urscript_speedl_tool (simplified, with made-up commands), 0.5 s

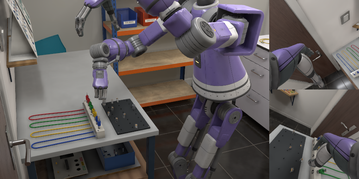R -141 685 1257, 0 100 0, 4 0 -100, 24, tips 15 20 124, 15 74 125, 6 44 74, -10 40 66. L -113 277 968, 0 100 0, 94 0 35, 96, tips 15 12 123, 21 -106 124, 4 -106 125, -13 -107 122. Base. Camera 773, 0 45 89, 100 1 0

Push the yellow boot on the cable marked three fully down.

right: speedl(in_tool([0.035, -0.003, 0.043, 0.00, 0.00, -1.06]), a=5)
right: rq_move(204)
right: set_thumb([0.000, 0.012, -0.001])
right: set_index([0.000, -0.012, -0.001])
right: set_middle([0.000, 0.000, -0.002])
right: set_ring([0.000, 0.000, 0.001])
left: speedl(in_tool([0.000, 0.000, 0.000, 0.00, 0.00, 0.00]), a=5)
left: rq_move(0)
left: set_thumb([0.000, 0.000, 0.000])
left: set_index([0.000, 0.000, 0.000])
left: set_middle([0.000, 0.000, 0.000])
left: set_ring([0.000, 0.000, 0.000])
set_base([0.000, 0.000, 0.000])
